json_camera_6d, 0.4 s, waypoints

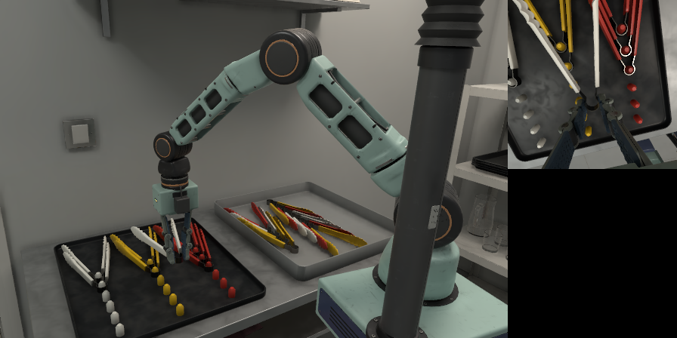R -190 210 994, -2 95 31, 85 -15 50, 25. Base. Camera 614, 3 -95 -31
{"arm": {"position": [-0.190, 0.210, 0.994], "rotation": [-0.519, -0.277, 0.809, 0.855, -0.147, 0.498], "gripper": 0.025}, "base": [0.000, 0.000, 0.000]}

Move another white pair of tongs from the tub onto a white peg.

{"arm": {"position": [-0.334, 0.234, 0.938], "rotation": [-0.510, -0.284, 0.812, 0.859, -0.135, 0.493], "gripper": 0.000}, "base": [0.000, 0.000, 0.000]}
